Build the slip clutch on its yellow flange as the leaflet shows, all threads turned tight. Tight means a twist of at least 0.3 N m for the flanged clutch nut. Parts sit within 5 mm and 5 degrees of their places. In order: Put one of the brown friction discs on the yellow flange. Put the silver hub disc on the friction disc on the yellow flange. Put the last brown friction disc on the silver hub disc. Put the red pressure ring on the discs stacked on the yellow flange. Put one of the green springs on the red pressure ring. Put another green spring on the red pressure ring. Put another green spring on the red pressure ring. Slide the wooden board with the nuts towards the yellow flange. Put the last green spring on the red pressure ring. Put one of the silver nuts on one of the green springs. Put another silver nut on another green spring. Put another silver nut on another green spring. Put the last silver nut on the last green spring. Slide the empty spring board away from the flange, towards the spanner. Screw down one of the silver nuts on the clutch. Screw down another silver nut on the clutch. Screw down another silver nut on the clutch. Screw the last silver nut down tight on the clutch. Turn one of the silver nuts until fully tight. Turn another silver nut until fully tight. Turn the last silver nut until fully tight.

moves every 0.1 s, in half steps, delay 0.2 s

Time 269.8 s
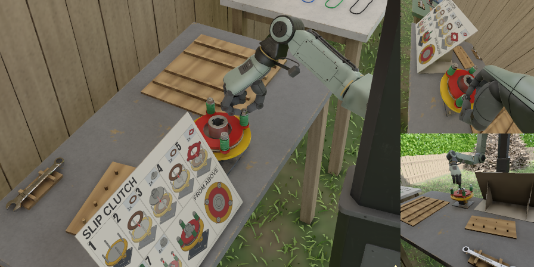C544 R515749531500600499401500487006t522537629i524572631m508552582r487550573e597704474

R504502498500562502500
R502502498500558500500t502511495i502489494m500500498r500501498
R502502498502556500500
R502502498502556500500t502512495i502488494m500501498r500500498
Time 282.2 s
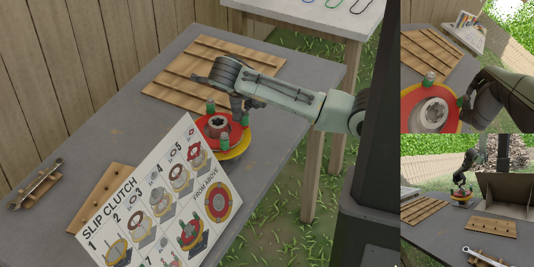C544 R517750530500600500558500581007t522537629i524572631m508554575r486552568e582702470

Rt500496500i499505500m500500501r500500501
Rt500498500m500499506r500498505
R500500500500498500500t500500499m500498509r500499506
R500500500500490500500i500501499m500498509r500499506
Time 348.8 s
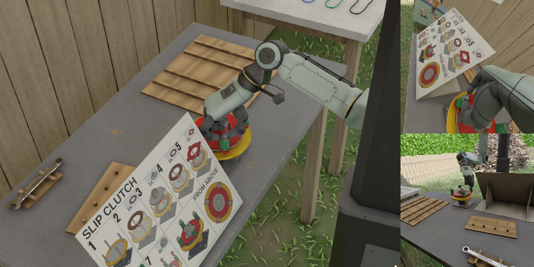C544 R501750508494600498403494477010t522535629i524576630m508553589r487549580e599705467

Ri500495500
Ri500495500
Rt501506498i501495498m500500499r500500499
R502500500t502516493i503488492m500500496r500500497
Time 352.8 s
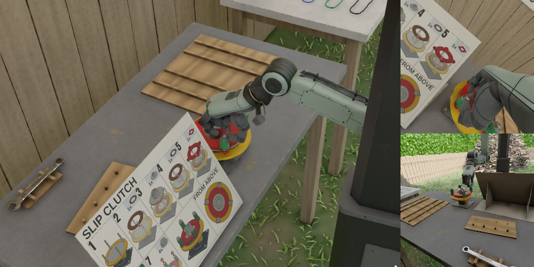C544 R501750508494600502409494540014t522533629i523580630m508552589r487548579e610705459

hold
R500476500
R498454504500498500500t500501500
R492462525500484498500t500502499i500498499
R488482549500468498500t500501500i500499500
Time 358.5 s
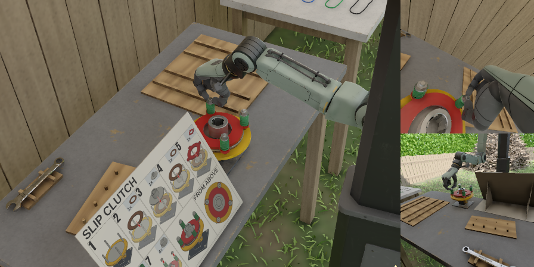C544 R493750546495600505437493577003t518540628i525570631m508554575r487552567e589703473

R498500496500494498500t507518490i503481488
R498500496498488498500t503506498i501493497
R495500494498486498500t499500500i499500500
R495500494500486498500t499499500i499501500
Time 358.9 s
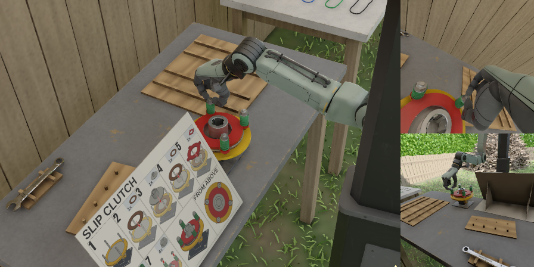C544 R493750546495600505436493577003t519540628i525570631m508554575r487552567e589703473

R495502494500484498500
R498502496498480498500t500498500i500501500
R498500498498466500500t501496500i500503499
R498500498500452500500t503491501i499508499m500499504r500498503
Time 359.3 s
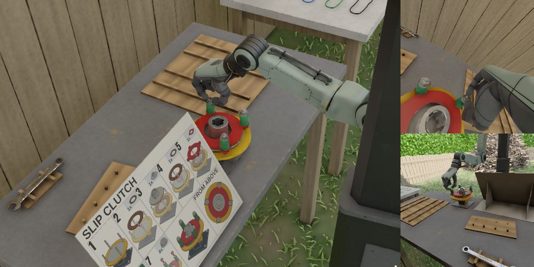C544 R493750545495600505429493570004t517539628i525571631m508554575r487552567e589703474

R498500500502446500500t505491502m500498508r500497507
R498500500500444500500t504495501m500499510r500497508
R498500500498450500500t503503500i500496500m500500511r500498510
R498498502498472500500t501505500i500495500m500500507
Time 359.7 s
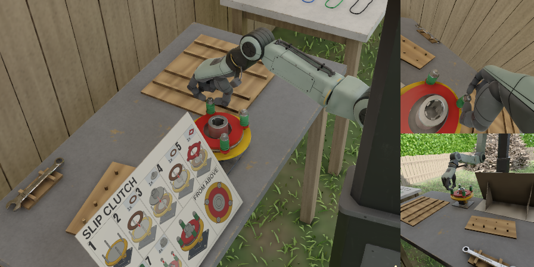C544 R492750545495600503410494543015t520532628i524578630m508553579r487550570e589702477

Rt500505500i500495500
Rt500504500i501495500
Ri501495500
Rt500498500i501495500
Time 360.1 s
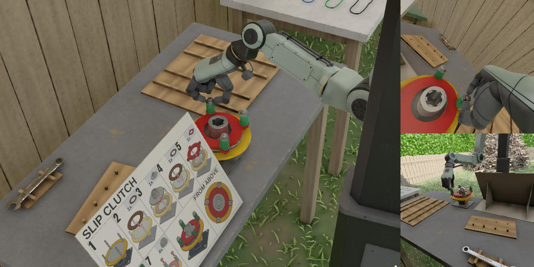C544 R492750545494600501402494521010t522534629i524574630m508552589r487548580e586701482

Rt500500499i500499499
Rt501511495i502490494m500500498r500500497
Rt502521490i503482488m500499496r500500496
Rt503526487i504478486
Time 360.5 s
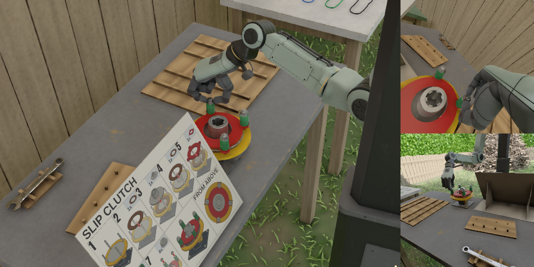C544 R492750545494600501403494522008t522535629i525571631m508552590r487548580e586701482

R500500500500506502500m500500496r500500496
R500500498500524500500t503527485i503476485m500500496
R500502500502536500500m500500496r500500497
R502502500502536502500m500500496r500501497
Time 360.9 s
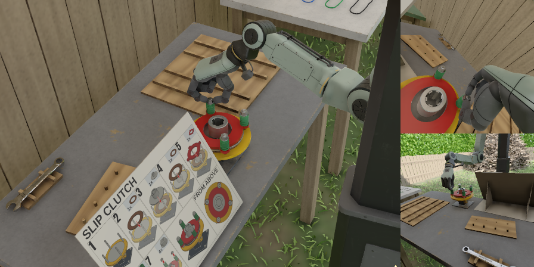C544 R492750545494600501403494524005t522536629i526570630m508551585r487548576e587701481

R502502500500534502500m500500496r500501497
R500502502500532500500
R502502502500532500500m500501497r500501497
R502504502500534500500
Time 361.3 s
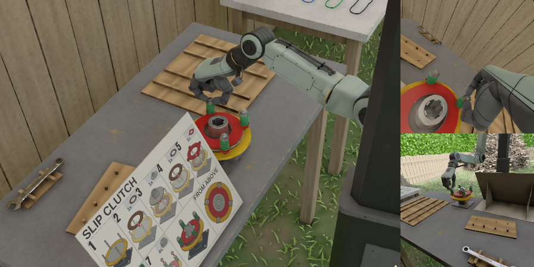C544 R492750545494600503413494549005t519537630i525569631m508552580r487549572e589702477

R502504502500534500500
R502504502500534500500t511527483m500501498r500501498
R504504502500534500500
R504504502500532500500
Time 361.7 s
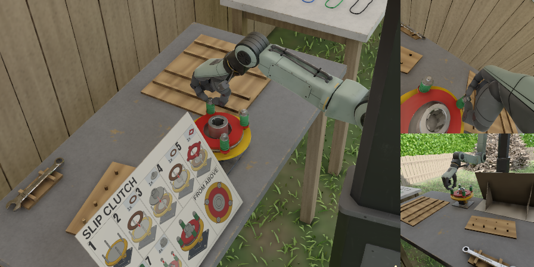C544 R492750545496600504427494568005t515537630i525569631m508553577r487550569e589702474

R504504504500530500500
R504504502500522500500
R504504504500512500500
R504504504500506500500
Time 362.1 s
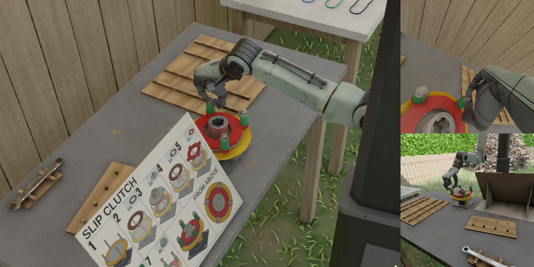C544 R492750545496600505445494583005t517537630i525570631m508554576r487551567e587702473

hold
Rt511527482i504477485m500501500r500501500
hold
R504504504500500500500t508519490i502484491
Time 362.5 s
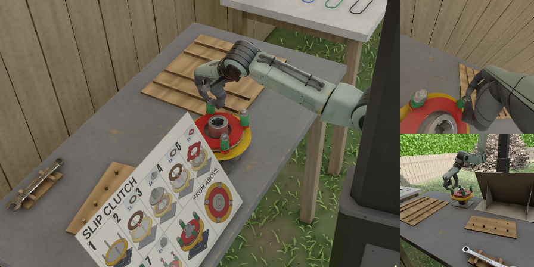C544 R492750545497600505449494586005t517537630i525570631m508554576r487551567e587702473

R504504504500494500500t502505498i500496498m500499500r500499500
R502504502500488500500t498499500i497501500m500499500
R498502502500486500500
R500504502500486500500t498498500i498502500
R502502502498484500500
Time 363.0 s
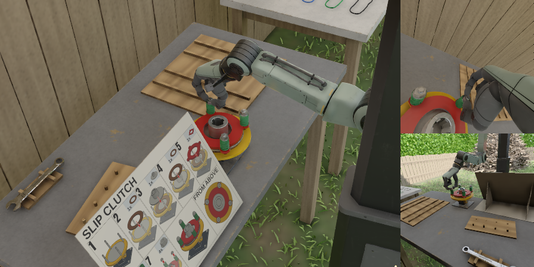C544 R493750545496600505445494583006t519537630i527569631m508554576r487551567e588702473

R502502502498478500500t499495500i500505500
R500502502500464500500t501493500i498510499m500499505r500499505
R498500500500452500500t503497499i498508499m500498508r500497507
R498500500500448500500t504501500i498504500m500499510r500497508
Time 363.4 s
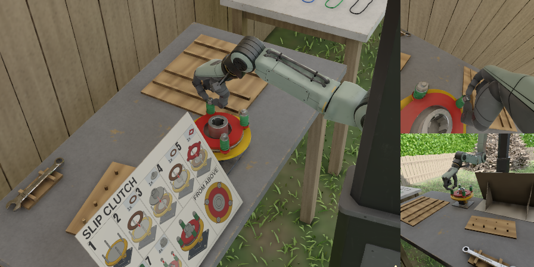C544 R493750545496600504435494575009t517534630i525572631m508553576r487551567e589703474

R498498500500448502500t503503499m500500508r500499507
R500498500500456502500t502502499i500497500m500501506r500500506
R500500500500476500500t502505500i501495500r500501504
R500500500498492500500t501505500i501495500
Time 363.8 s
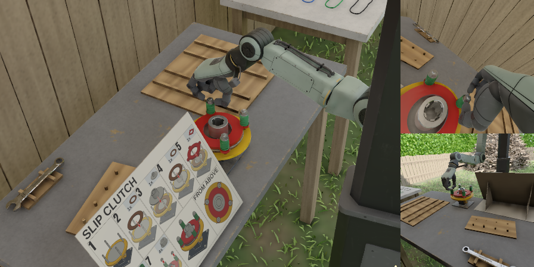C544 R492750545495600503411494545014t521532629i523579631m508552586r487548576e589702477

R500500500i501495500
Rt500498500i500495500
Ri500495500
Ri500495500
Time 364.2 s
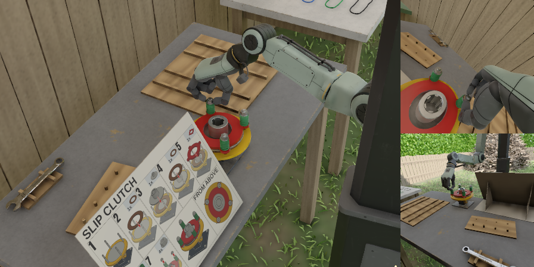C544 R492750545494600502407494535009t522536629i524574631m508552589r487548580e588702479

Rt501508497i501494496m500500499r500500499
Rt502518492i503486491m500500496r500500496
Rt503527487i505479485
R500500500500508500500t503526486m500500496r500500496
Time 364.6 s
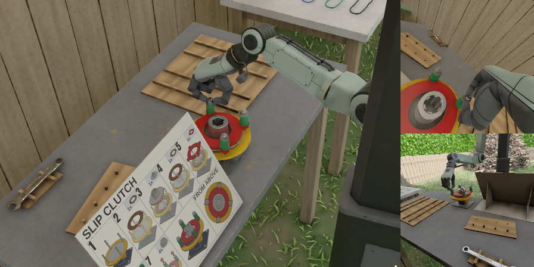C544 R492750545494600502407494535008t522534629i524570631m508552589r487549580e588701479

R500500500500526500500t503527485i505477485m500500496r500500497
R502500500502538500500m500500496r500500497
R500500500502538500500m500500496r500500497
R500500500500532502500m500500496r500501497
